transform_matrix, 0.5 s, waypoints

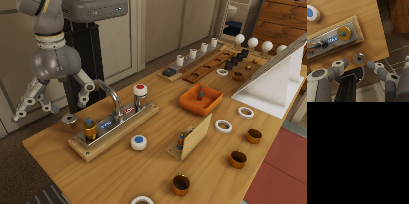R 473 -356 103, 1 0 -100, -38 -93 0, 50, tips 0 -38 176, 30 123 159, 0 35 178, -30 116 164. Base. Camera 956 -540 468, -53 61 -60, 73 68 4
matrix: 0.926 -0.379 0.006 0.473 -0.378 -0.926 -0.004 -0.356 0.007 0.002 -1.000 0.103; gripper: 0.050; thumb: 0.000 -0.038 0.176; index: 0.030 0.123 0.159; middle: 0.000 0.035 0.178; ring: -0.030 0.116 0.164
base: 0.000 0.000 0.000

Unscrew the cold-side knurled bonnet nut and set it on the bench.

matrix: 0.283 -0.959 0.001 0.538 -0.959 -0.283 -0.002 -0.349 0.002 0.000 -1.000 0.142; index: 0.030 0.124 0.157; ring: -0.030 0.124 0.158
